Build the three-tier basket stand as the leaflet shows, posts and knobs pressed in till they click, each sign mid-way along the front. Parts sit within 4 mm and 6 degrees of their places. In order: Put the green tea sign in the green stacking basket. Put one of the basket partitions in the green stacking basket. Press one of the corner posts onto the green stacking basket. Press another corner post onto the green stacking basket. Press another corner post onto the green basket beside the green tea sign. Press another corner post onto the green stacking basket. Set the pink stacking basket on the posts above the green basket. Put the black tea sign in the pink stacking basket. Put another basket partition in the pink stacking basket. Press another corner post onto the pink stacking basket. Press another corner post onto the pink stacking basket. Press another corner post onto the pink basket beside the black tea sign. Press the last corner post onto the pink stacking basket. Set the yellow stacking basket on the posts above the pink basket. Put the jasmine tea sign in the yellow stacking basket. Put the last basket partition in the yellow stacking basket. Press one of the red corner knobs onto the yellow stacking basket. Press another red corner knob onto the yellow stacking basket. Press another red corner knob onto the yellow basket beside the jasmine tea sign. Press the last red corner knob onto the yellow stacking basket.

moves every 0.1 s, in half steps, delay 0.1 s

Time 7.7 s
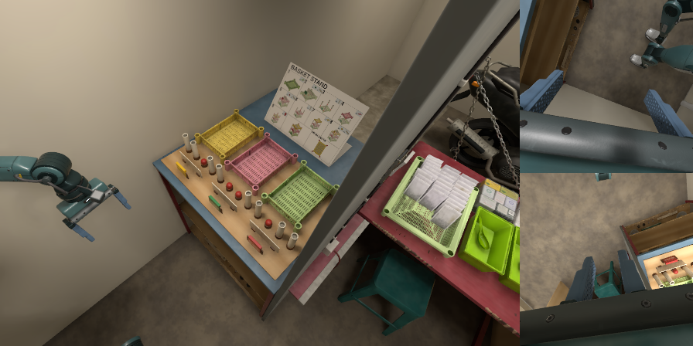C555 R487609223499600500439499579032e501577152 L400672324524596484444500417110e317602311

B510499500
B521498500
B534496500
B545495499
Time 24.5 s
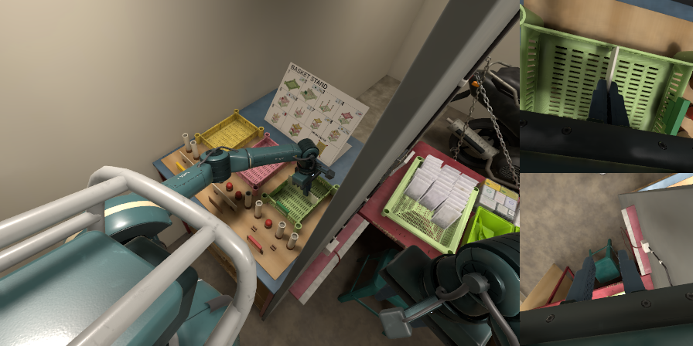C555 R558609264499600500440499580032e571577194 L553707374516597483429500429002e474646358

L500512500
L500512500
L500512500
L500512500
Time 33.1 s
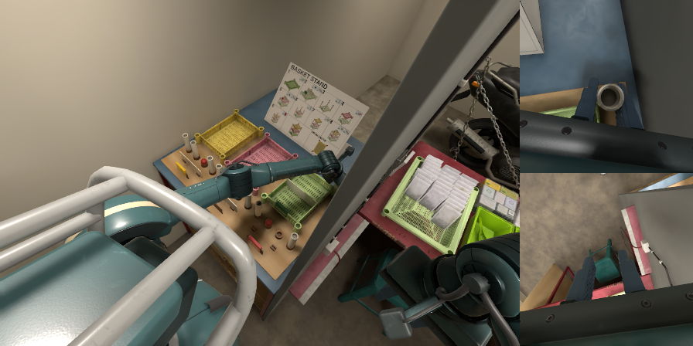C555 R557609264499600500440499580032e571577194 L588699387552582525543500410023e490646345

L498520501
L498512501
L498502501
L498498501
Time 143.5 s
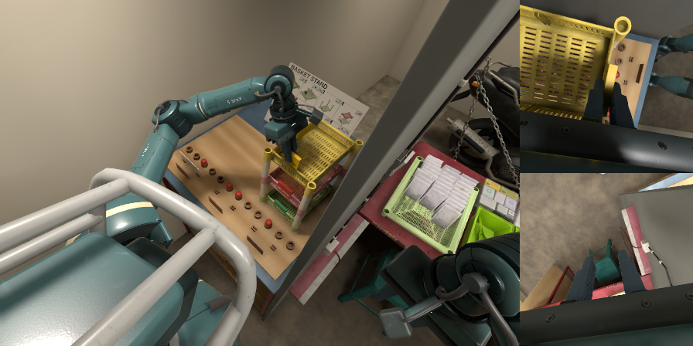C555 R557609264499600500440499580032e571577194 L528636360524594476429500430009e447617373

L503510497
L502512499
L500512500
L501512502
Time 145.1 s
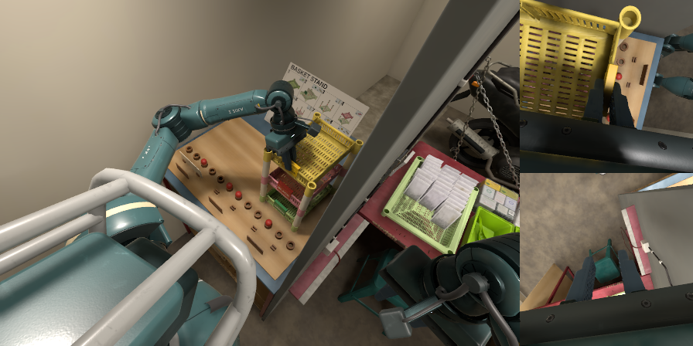C555 R557609264499600500440499580032e571577194 L529645360525594476428501430009e445621373

hold
L500500500500500500500
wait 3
L500500500500500500523
hold
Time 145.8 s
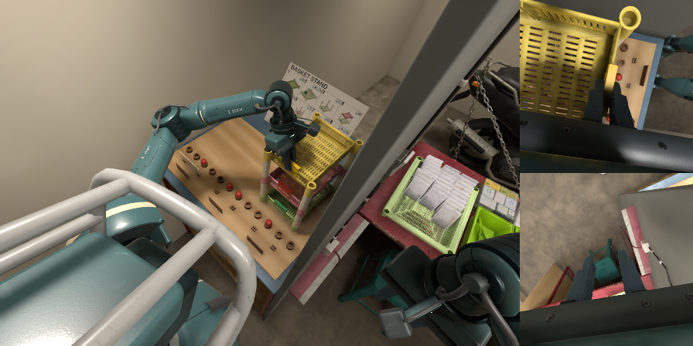C555 R558609264499600500440499580032e571577194 L529645360525594476429501430009e445621373

hold
hold
hold
hold
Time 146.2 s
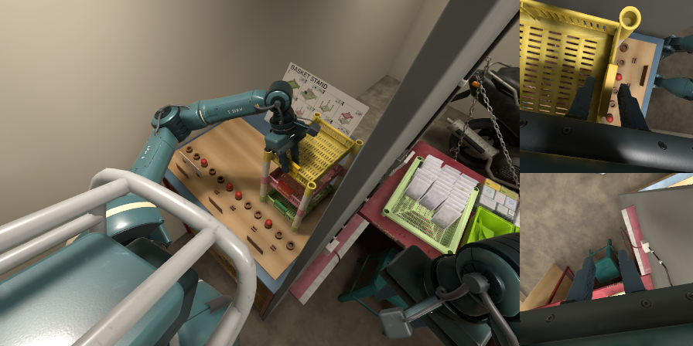C555 R558609264499600500440499580032e571577194 L529645360525594475428501430032e445621373

L500496500
L500474500501500502500
L495450504
L474436519501500502500
L446442536
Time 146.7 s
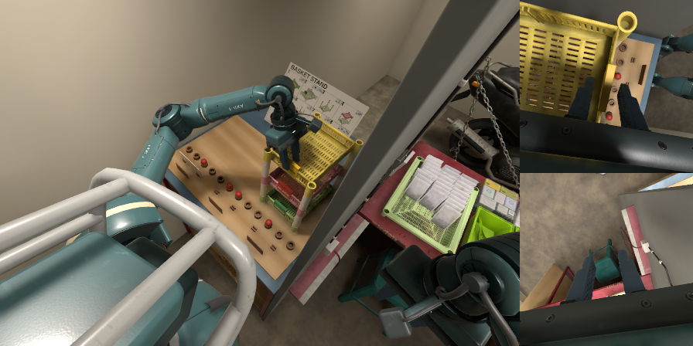C555 R558609264499600500440499580032e571577194 L528639360524594476428500430032e446618373

L422468550501500502500
L410500554503500501500
L408528553503498503500
L409540550
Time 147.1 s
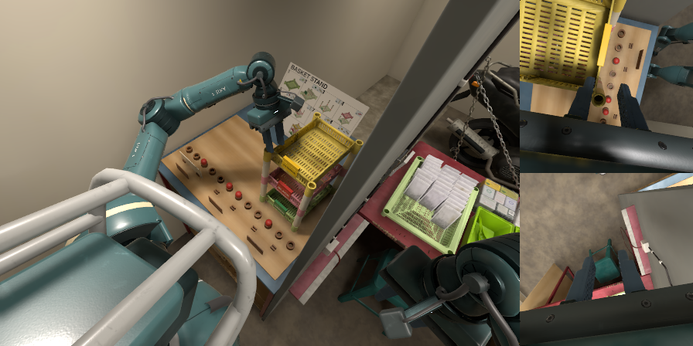C555 R557609264499600500440499580032e571577194 L511634370523594477429500430032e431618373

L411548550501500504500
L413554549
L414558546503500503500
L415560544
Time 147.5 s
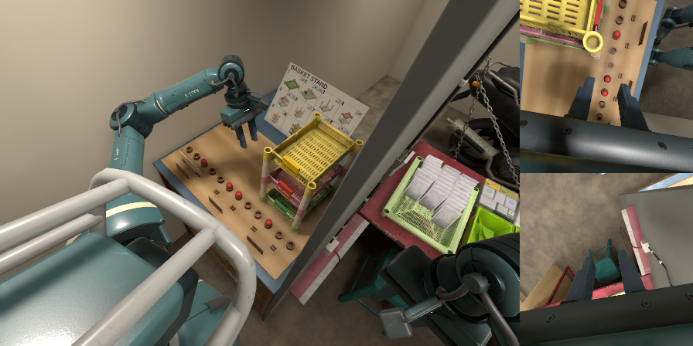C555 R558609264499600500440499580032e571577194 L493644380522595478429500430032e413620370

L417560543
L417562543501500502500
L419564543503500503500
L420568540
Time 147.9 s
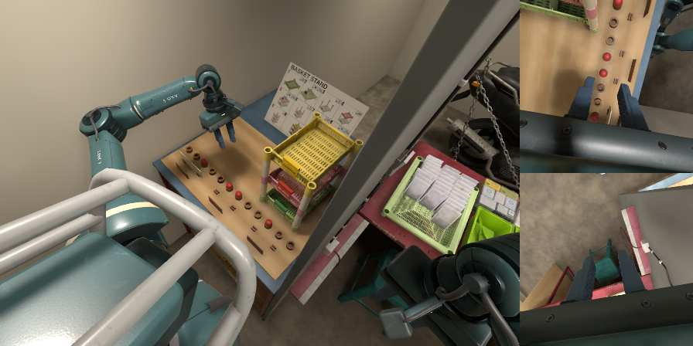C555 R557609264499600500440499580032e571577194 L475657389521596479429500430032e398619363

L422568540
L423570541501498502500
L425574541503498503500
L426576538
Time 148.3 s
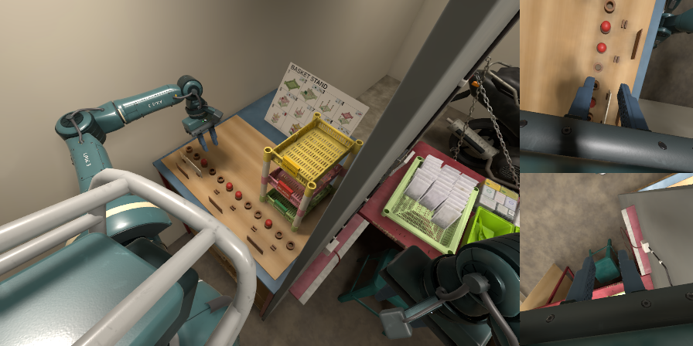C555 R557609264499600500440499580032e571577194 L458671397519596480429500429032e391617358

L429580535
L434584531503500501500
L441592527
L452596522503498501500
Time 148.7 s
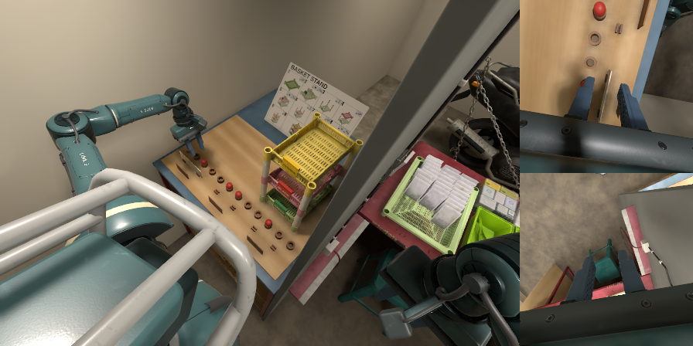C555 R557609264499600500440499580032e571577194 L444689404518597482429500429032e389616357

L470600512
L486600502501500502500
L496586499501500502500
L499566498
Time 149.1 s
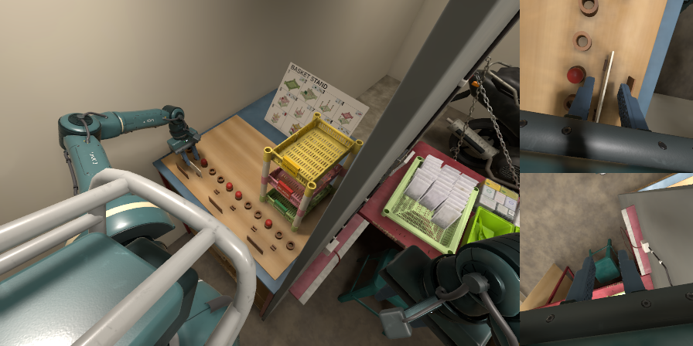C555 R557609264499600500440499580032e571577194 L438709406517597482429500429032e394621360

L500536500
hold
hold
hold
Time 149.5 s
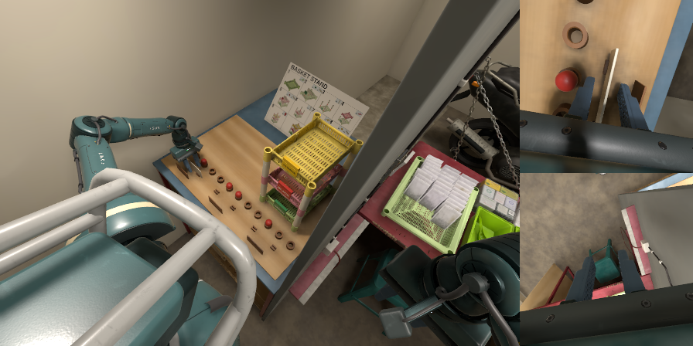C555 R558609264499600500440499580032e571577194 L438716406517597483430500429032e395622361

hold
L500500500500500500468
hold
hold
hold
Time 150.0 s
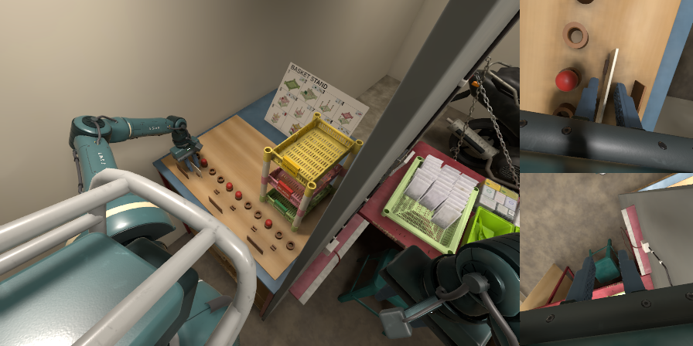C555 R558609264499600500440499580032e571577194 L438715406517597483430500429014e395622361

hold
hold
hold
hold
L500494500
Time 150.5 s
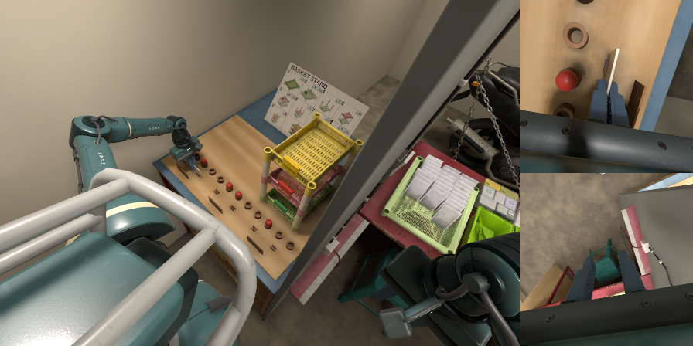C555 R558609264499600500440499580032e571577194 L438716406517597483430500429002e395622361

L500472500
L500444500
L504416501499500498500
L511400501498500494500
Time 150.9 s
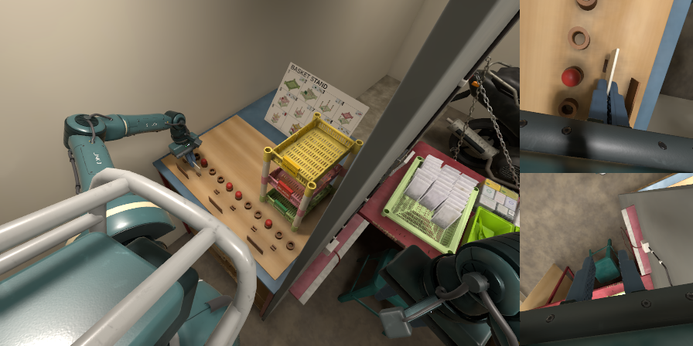C555 R557609264499600500440499580032e571577194 L438705406517597483430500429002e392619359

L525394500497500490500e476484485
L537396497496500487500e482494489
L551400494494500481500
L560404491493498477500
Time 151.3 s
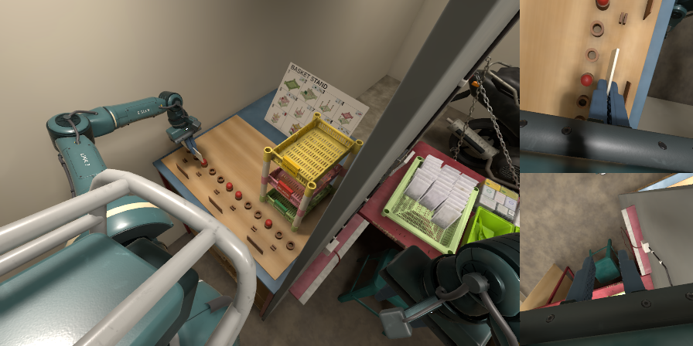C555 R557609264499600500440499580032e571577194 L445684405527594481430505429002e388616356

L570410488492498475500
L578414488491500473500
L584420486492500475500
L587426483493498479500
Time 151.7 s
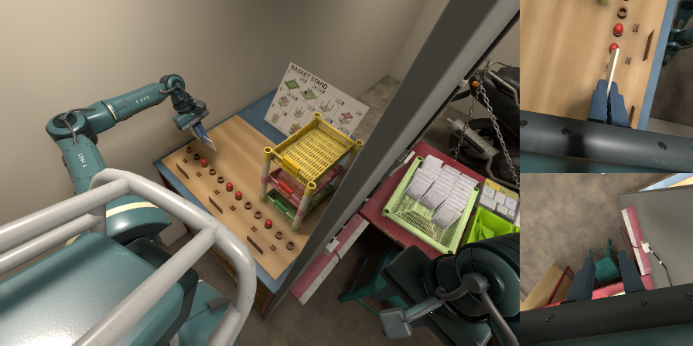C555 R557609264499600500440499580032e571577194 L461666403543587476433514427002e390617358

L588430480495498485500
L588434478497500490500
L588438478
L589442476502500499500
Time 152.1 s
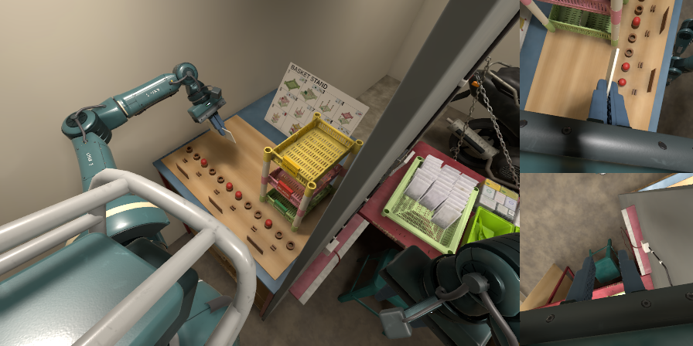C555 R557609264499600500440499580032e571577194 L479652399550583475434517427002e398619363

L590444473503500503500
L590446471504500505500
L590450471505500509500e584494532
Re500496500 L590452471506500511500e593484529
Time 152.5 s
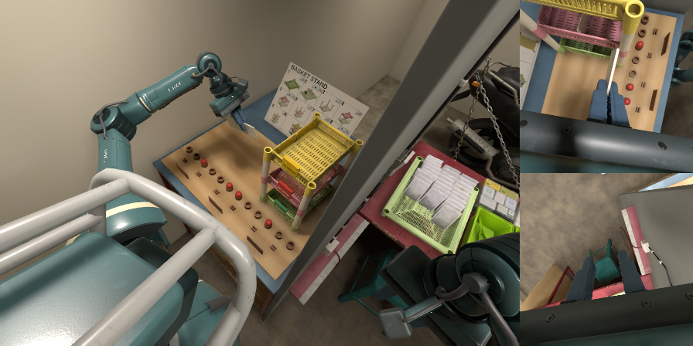C555 R557609264499600500440499580032e571577194 L498641394546585476433516427002e413620370

L591454471507502515500e603478521
L591458469507502517500
L591458469507500517500
L591458469508500518500
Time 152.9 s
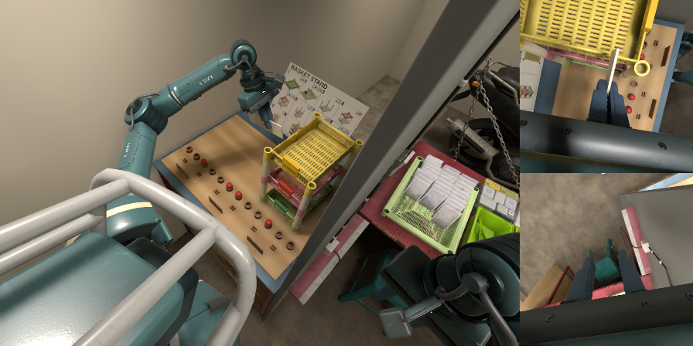C555 R558609264499600500440499580032e570577194 L517632388536591480431511428002e435615373

L591462469506502519500
L594466466508502518500
L596476465508500518500
L596484465508500518500
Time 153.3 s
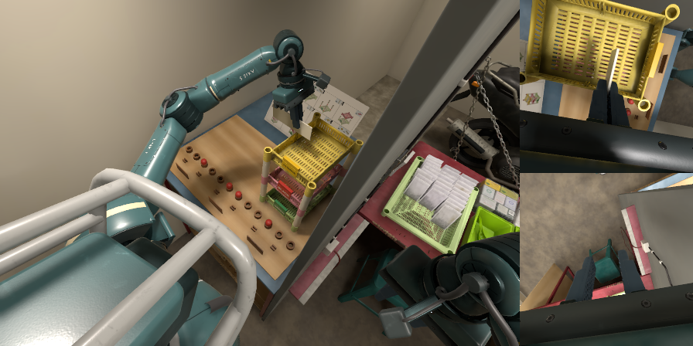C555 R558609264499600500440499580032e570577194 L537625381523596484430505429002e461605369

L590506465507502517500
L576528469507502515500
L548546480
L520550491
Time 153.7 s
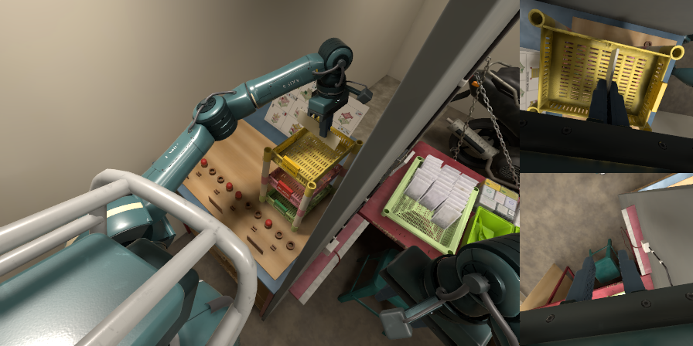C555 R558609264499600500440499580032e570577194 L552629375512599488428500430002e480602359

L503536501
hold
L501500497500500500500
hold
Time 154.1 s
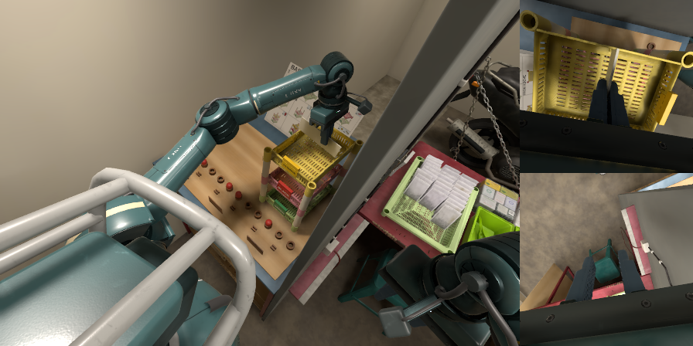C555 R557609264499600500440499580032e570577194 L553633375512598488429500430002e479605360

L500500500
L499504503
L497510503501500502500
L498512501
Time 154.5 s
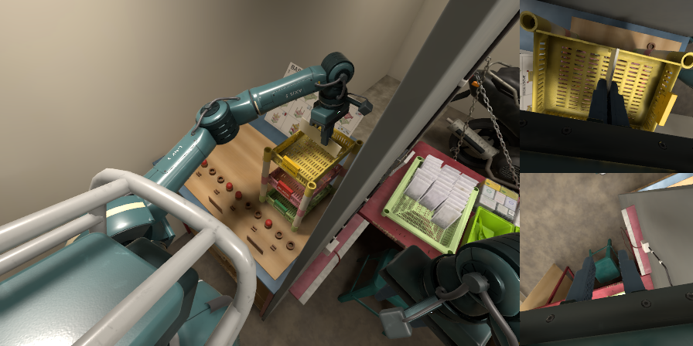C555 R557609264499600500440499580032e570577194 L553634375512599488429500430002e479605360

L498512501
L500512500
L500512500
L503508497
